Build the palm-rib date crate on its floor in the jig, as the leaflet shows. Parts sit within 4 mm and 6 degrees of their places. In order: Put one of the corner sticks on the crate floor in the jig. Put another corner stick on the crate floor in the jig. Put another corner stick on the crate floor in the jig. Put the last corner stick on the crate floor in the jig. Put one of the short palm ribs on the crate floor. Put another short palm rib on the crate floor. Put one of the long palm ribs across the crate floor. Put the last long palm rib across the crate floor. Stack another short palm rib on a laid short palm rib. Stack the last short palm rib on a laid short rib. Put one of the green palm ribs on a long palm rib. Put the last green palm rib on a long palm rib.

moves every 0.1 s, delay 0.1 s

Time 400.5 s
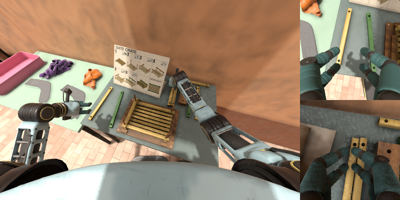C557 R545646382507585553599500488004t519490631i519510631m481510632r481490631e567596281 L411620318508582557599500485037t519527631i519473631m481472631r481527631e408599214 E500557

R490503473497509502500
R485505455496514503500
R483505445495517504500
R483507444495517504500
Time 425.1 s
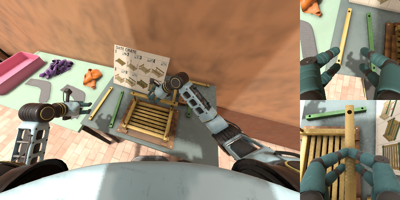C557 R503626340444581516527500596000t519493627i519503626m481516630r481484630e579600271 L411620319508582557599500485037t519527631i519473631m481472631r481527631e408599215 E500557

R501525498
R501531497
R502533497500501500500
R502530498
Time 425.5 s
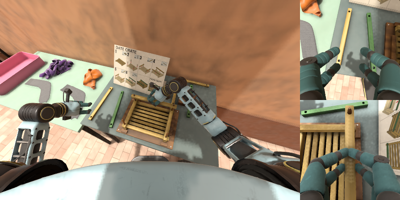C557 R503635339444581516528500596000t519493627i519503626m481516630r481484630e578602269 L411620319508582557599500485037t519527631i519473631m481472631r481527631e408599215 E500557

R501524498
R501515499
hold
hold
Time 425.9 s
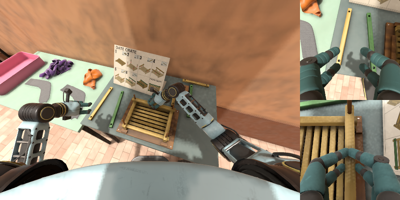C557 R503643339444581517529500596000t519493627i519503626m481516630r481484630e578603267 L411620319508582557599500485037t519527631i519473631m481472631r481527631e408599215 E500557

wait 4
Rt500509495i500485490m500470483r500530483
Rt500497501i500500499m500487494r500513494
Rt500484504i500518505m500505500r500495500
Rt500481504i500524506m500511501r500489501
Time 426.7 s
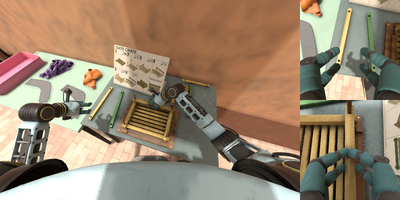C557 R503643339444581517529500596002t519488628i519506626m481517630r481483630e578603267 L411620319508582557599500485037t519527631i519473631m481472631r481527631e408599215 E500557

Ri500521505m500512501r500488501
hold
Rm500504500r500496500
R500499499m500501500r500499500
